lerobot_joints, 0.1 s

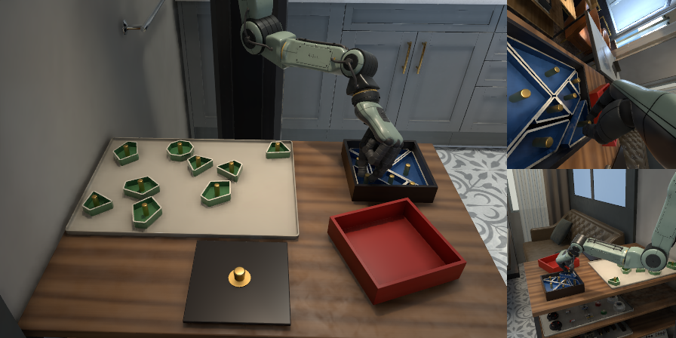R joints -51 9 91 -27 -59 -2, 512 391 62, 39 -25 -89, 65 76 7, 0, tips 20 42 149, 22 69 150, 8 54 76, -13 52 67. Torso joints 726. Camera 1348 238 707, -78 -12 -62, -15 99 0
{"j1.pos": -51.2, "j2.pos": 8.6, "j3.pos": 91.3, "j4.pos": -26.7, "j5.pos": -59.1, "j6.pos": -1.6, "grip.pos": 0, "thumb_x.pos": 19.7, "thumb_y.pos": 41.7, "thumb_z.pos": 148.9, "index_x.pos": 22.0, "index_y.pos": 68.7, "index_z.pos": 150.4, "middle_x.pos": 8.2, "middle_y.pos": 53.9, "middle_z.pos": 76.2, "ring_x.pos": -13.3, "ring_y.pos": 52.2, "ring_z.pos": 66.9, "t1.pos": 726.1}

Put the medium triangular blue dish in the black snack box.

{"j1.pos": -51.2, "j2.pos": 8.6, "j3.pos": 90.7, "j4.pos": -26.8, "j5.pos": -58.5, "j6.pos": -1.3, "grip.pos": 0, "thumb_x.pos": 20.6, "thumb_y.pos": 51.0, "thumb_z.pos": 145.9, "index_x.pos": 23.5, "index_y.pos": 59.9, "index_z.pos": 147.7, "middle_x.pos": 8.2, "middle_y.pos": 53.0, "middle_z.pos": 76.6, "ring_x.pos": -13.3, "ring_y.pos": 52.3, "ring_z.pos": 66.8, "t1.pos": 726.1}
